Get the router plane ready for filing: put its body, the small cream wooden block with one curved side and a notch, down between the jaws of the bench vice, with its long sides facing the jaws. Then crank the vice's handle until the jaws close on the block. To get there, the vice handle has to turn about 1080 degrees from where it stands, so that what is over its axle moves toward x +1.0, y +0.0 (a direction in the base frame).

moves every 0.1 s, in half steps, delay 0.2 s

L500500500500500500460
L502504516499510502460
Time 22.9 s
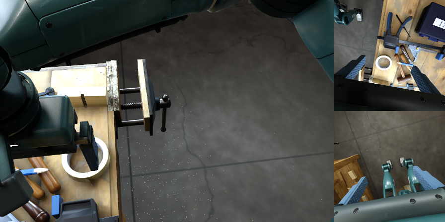C557 R613601346500600500599500514110e686556357 L464593287500600501401500487110e532537317

L506512542497526503461
L509520574493544506500
L509528598490560507500
L512532612490570507500
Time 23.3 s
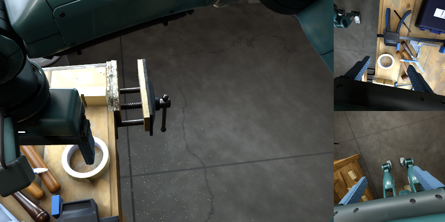C557 R613601346500600500599500514110e686556357 L465595294498600499400498500085e535538320

L511536614490572509500
L511540610490570509500
L511544610490570509500
L511550610490570507500
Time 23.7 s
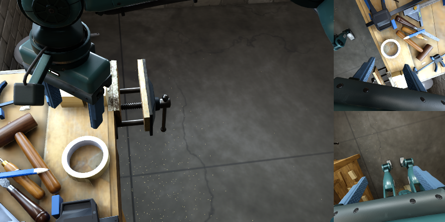C557 R613601346500600500599500514110e686556357 L467603318490599494414494551069e546543329

L510556605490570507500
L508564600491570509500e522532519
L508572595491570509500
L507566578492560508500
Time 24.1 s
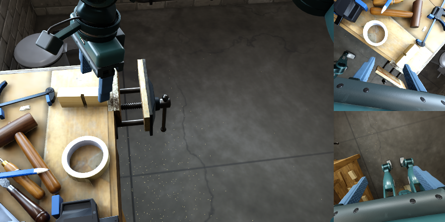C557 R613601346500600500599500514110e686556357 L470614341481598494453496588069e553550336

L505556557494546504500
L503534532497528503500
L500512511
L501502503502502501500
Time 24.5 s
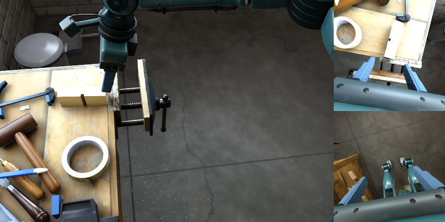C557 R613601346500600500599500514110e686556357 L471628357475597498492501600069e556558338

hold
hold
L493512497
L484530491
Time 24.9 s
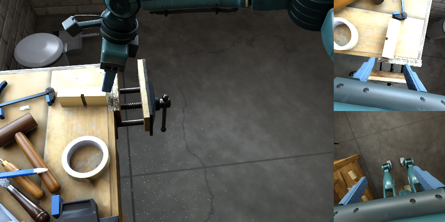C557 R613601346500600500599500514110e686556357 L472629357474597499495500600069e556559339

L483550490
L487562494500500500488
L495560498
L496546498502500501460
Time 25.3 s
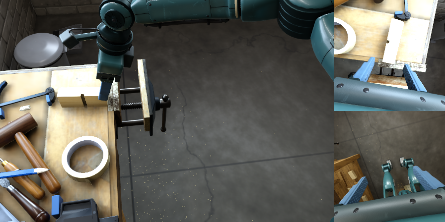C557 R613601346500600500599500514110e686556357 L469637356474597499495500600069e553562338

L500526500502500501460
L500510500500500500460
L500500500500500500460
L500500500
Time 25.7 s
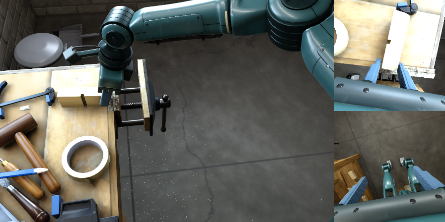C557 R613601346500600500599500514110e686556357 L468645356474597499495499600036e551568338

hold
hold
L500482500
L500462500500506500500
L502450501500526500500
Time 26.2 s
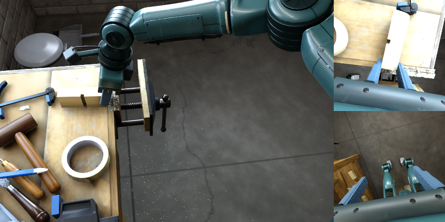C557 R613601346500600500599500514110e686556357 L468645356474597499495499600034e551568338

L507448499500548500500
L511452496498562499500
L517460490497568501500e502432486
L524468485500568500500e502430481
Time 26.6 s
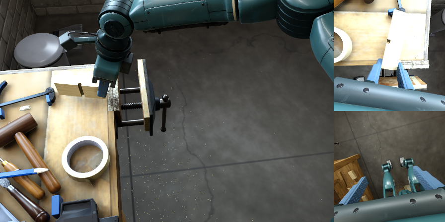C557 R613601346500600500599500514110e686556357 L469636356475597505514499599034e552560338

L531476479500568500500
L535490474498570499500
L536504472498572499500
L533516475498570499500
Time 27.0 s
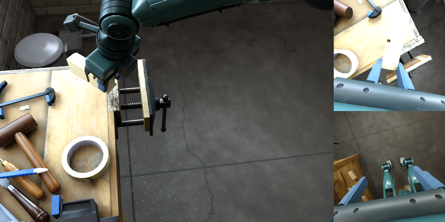C557 R613601346500600500599500514110e686556357 L474628353479596516561500579034e553546334

L530526481500568500500
L524540485500564500500
L515546491500556500500
L507546494500534500500
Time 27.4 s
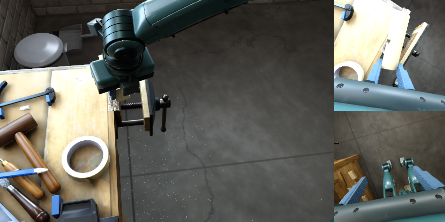C557 R613601346500600500599500514110e686556357 L481631347490597524593500537034e549538329

L503540497500512500500
L500522500
hold
L500500500
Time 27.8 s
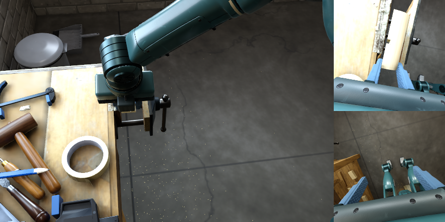C557 R613601346500600500599500514110e686556357 L483641346497597526599500510034e543541327

hold
hold
L498506499500498500500
L497514501501496498500
L497530501
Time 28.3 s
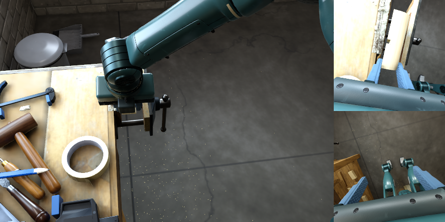C557 R613601346500600500599500514110e686556357 L483642346497597526599500510034e543542327

L500544500
L500550500
L500548500e492534508
L500540500e502538514
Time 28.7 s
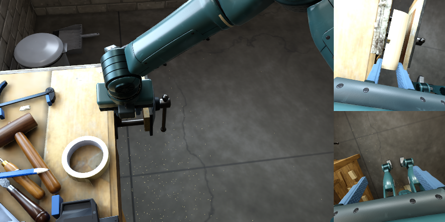C557 R613601346500600500599500514110e686556357 L483649346498597526599499512034e540546328

L500532500e508538517
L500524500e507534514
L500522500e505526509
L500522500e506522507
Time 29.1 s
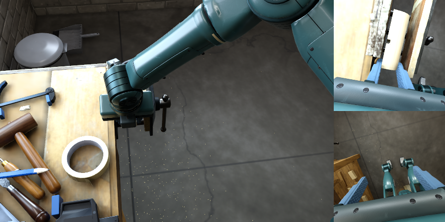C557 R613601346500600500599500514110e686556357 L483658346497597526599499512034e540554330

L500520500e504522506
L500516500e506522507
L500514500e504522506
L500512500e508516506
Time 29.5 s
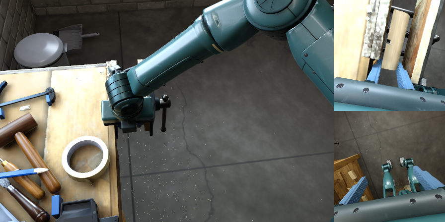C557 R613601346500600500599500514110e686556357 L483663346497597526599499512034e541560332

L500506500e508514506
L501504498e507512505
L501504498497500501500e505502502
hold
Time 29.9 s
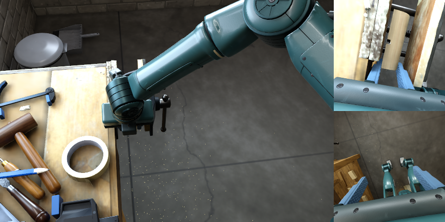C557 R613601346499600500599500514110e686556357 L483665346497596527599499512034e542564333

hold
L498502499498500499515
L498502499498500499506
hold
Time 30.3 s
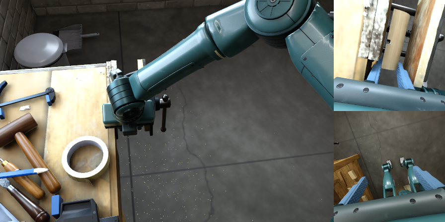C557 R613601346500600500599500514110e686556357 L483665346497596526599500512034e542564334

hold
L502494501
L500470500
L500440500
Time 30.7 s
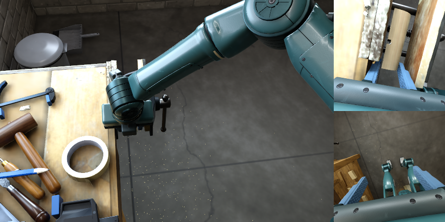C557 R613601346500600500599500514110e686556357 L483666346497597526599500512040e542565334

L502418501
L501410503500500500460
L504426502
L508448501
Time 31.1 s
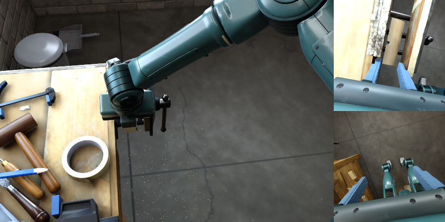C557 R613601346500600500599500514110e686556357 L483654346497597526599500512040e545557334

L506474501
L502492501
hold
hold
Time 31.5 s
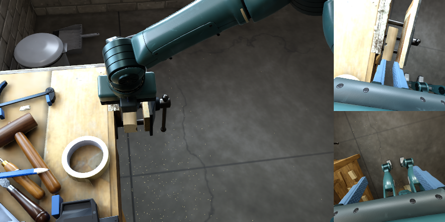C557 R613601346500600500599500514110e686556357 L484642346497597526599500512013e549549334

hold
hold
Le507518510
L498500499e523546523
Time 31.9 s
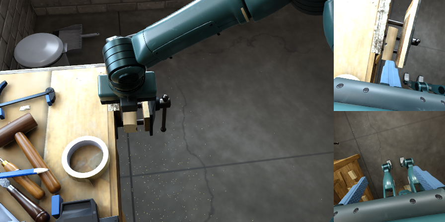C557 R613601346500600500599500514110e686556357 L484642346497597526599500512000e550549334

Le531570529
Le534580526
Le529586519
Re500500500 L498500499e523588512
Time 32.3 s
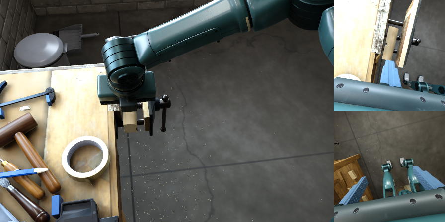C557 R613601346500600500599500514110e686556357 L484642346497597526599500512000e554558338

Le518592504
L499500502e512588497
L499500502502498501500e507586490
Le504590482
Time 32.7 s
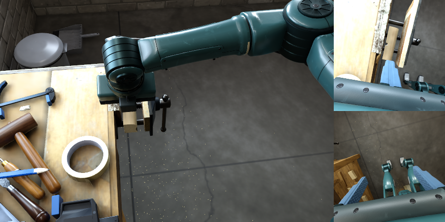C557 R613601346500600500599500514110e686556357 L484642346497597525599500512000e559577340

L498500499e498588475
Le490582469
L497500501e486578463
Le481572459
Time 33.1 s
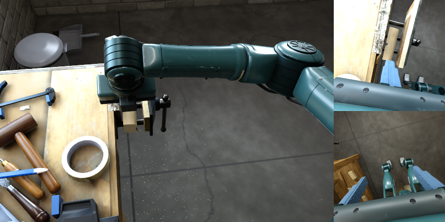C557 R613601346500600500599500514110e686556357 L484642346497597526599500513000e560596337

L500500500e479568454
L500500500e476564450
Le477546457
L500500500
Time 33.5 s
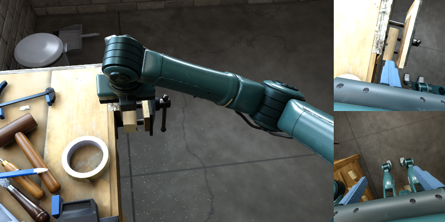C557 R613601346499600500599500514110e686556357 L484642346497597525599500513000e556613328

hold
hold
hold
L523492512495508515500e541506511
L551486527488516532500e589508522
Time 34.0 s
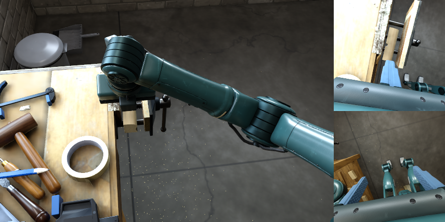C557 R613601346499600500599500514110e686556357 L484642346497597526599500513000e553619322

L575482542482524545500e632506523
L586480549478528554500e642520499
L589486557479530558500e626546462
L586498562479530558500e585568426
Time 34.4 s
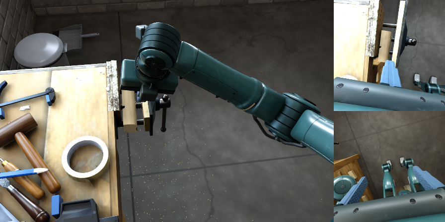C557 R613601346500600500599500514110e686556357 L494639352479596520598521501000e571620326

L580514570479530558500e536578404
L576532575479530558500e492576400
L560558572479530558500e461564411
L539580565479530558500e459544429
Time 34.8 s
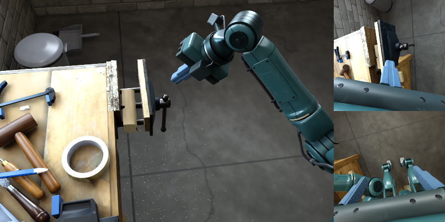C557 R613601346500600500599500514110e686556357 L513638365443581514577559474000e590633312

L509596550479530558500
L483604534480530555500
L462610521482526545500
L446608513487518534500
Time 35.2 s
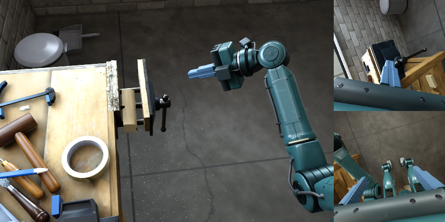C557 R613601346500600500599500514110e686556357 L522651378419555518542577453000e582643296

L430602506495510517500
L420596502
L427572496498500499500
L442548494
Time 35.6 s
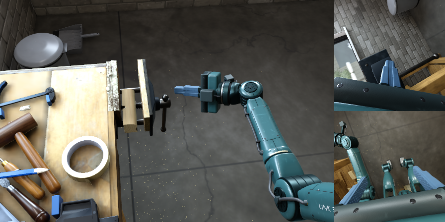C557 R613601346499600500599500514110e686556357 L512676382409530528508579439000e572644294

L465524495
hold
hold
hold
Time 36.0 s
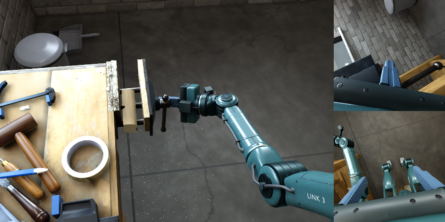C557 R613601346500600500599500514110e686556357 L500688382409530528507579439000e565640300

L500518476
L503532449501498498500
L509518421
L512492403
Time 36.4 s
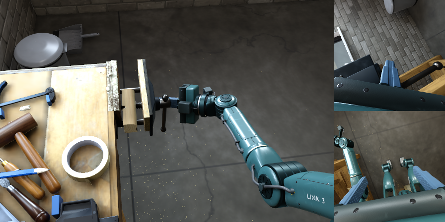C557 R613601346500600500599500514110e686556357 L500689380409531528508579439000e565641298

L510460399e515530378
L506428417e509516395
L499402452
L493388486
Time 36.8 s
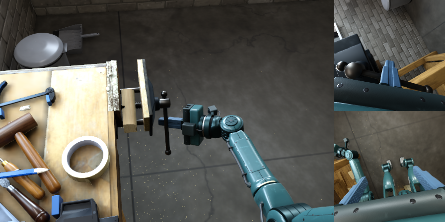C557 R613601346500600500599500514110e686556357 L503688362409532528509579439000e568648276

L486390527
L482406560
L480438590
L481470607503500503500
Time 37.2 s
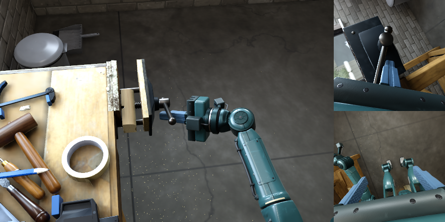C557 R613601346500600500599500514110e686556357 L503670357409532527509578439000e569649270

L485512607
L491550594
L494582567
L499600537
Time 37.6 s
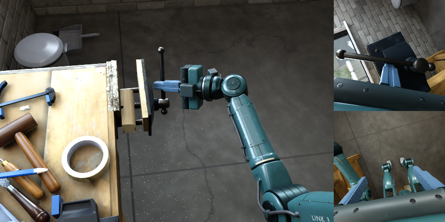C557 R613601346500600500599500514110e686556357 L498662378409531526509579439000e566644291

L502608495
L506600457499502497500e492508483
L511578422e498532436
L512548403e505544399
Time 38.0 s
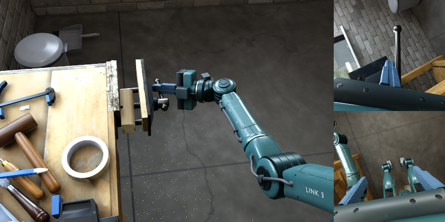C557 R613601346499600500599500514110e686556357 L497678387408530527508579440000e564638303

L513508392
L509468395
L505432415
L501406439
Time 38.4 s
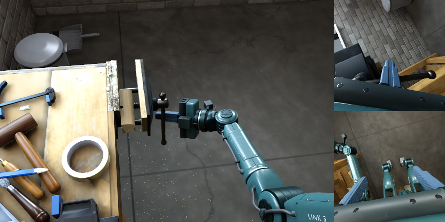C557 R613601346500600500599500514110e686556357 L500691368409531528509579439000e565646284

L494390478501498503500e497500466
L489388515e489496510
L483404554e486494557
L479428582501498503500e484488587
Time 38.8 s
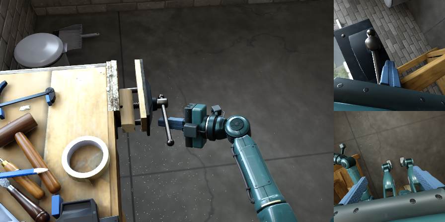C557 R613601346500600500599500514110e686556357 L502674356410532528509579439000e567649267

L478460604
L483502608
L488540595
L493570576
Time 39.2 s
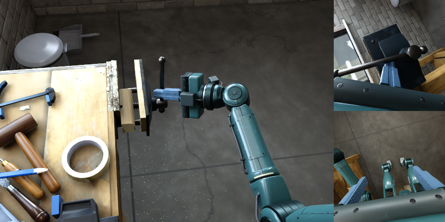C557 R613601346500600500599500514110e686556357 L498660371409531526509578439000e564646283

L497594542501502498500
L501606507
L506602466
L509586434
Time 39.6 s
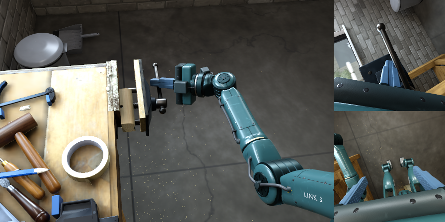C557 R613601346499600500599500514110e686556357 L495674387408530527508579439000e562639301

L511556406e500540410
L512518394e501544378
L510476393
L508440407
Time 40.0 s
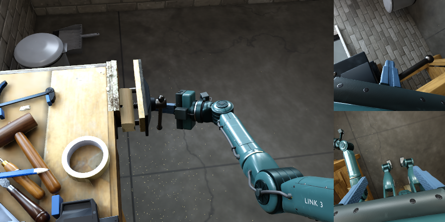C557 R613601346499600500599500514110e686556357 L497691375409531528508579439000e562643293

L502410435
L496392465
L489386506e490498498
L481394542
